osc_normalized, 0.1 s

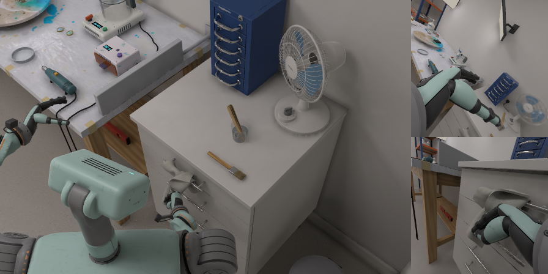R 480 -69 729, 40 52 -76, 91 -30 27, 0, tips 9 38 101, 17 38 102, 4 53 107. L 437 158 1282, 27 -95 -14, -96 -28 6, 81, tips 13 10 103, 18 -89 104, 3 -89 105. Camera -410 -234 2151, 64 0 -76, -3 -100 -3

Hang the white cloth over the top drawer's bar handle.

[-0.025, 0.019, 0.023, 0.000, 0.000, 0.000, -0.09, 0.003, -0.028, -0.003, 0.009, 0.015, -0.002, -0.005, 0.024, -0.006, 0.000, 0.000, 0.000, 0.000, 0.000, 0.000, -1.00, 0.000, 0.000, 0.000, 0.000, 0.000, 0.000, 0.000, 0.000, 0.000]
